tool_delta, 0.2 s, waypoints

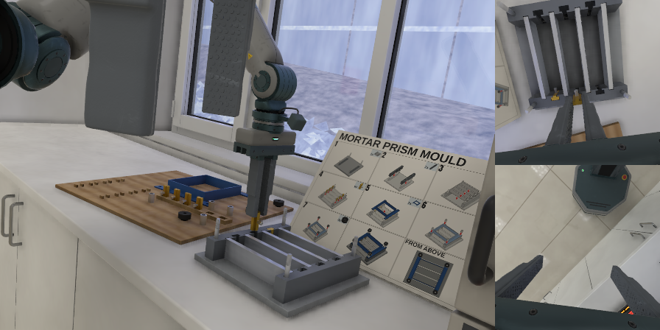R -30 13 232, 0 100 0, 21 0 98, 128. L 53 258 871, 0 100 0, -73 0 -68, 17. Base. Camera 361, 2 19 98, 99 -13 0

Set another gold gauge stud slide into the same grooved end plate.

R500500500 L500500508500500500483
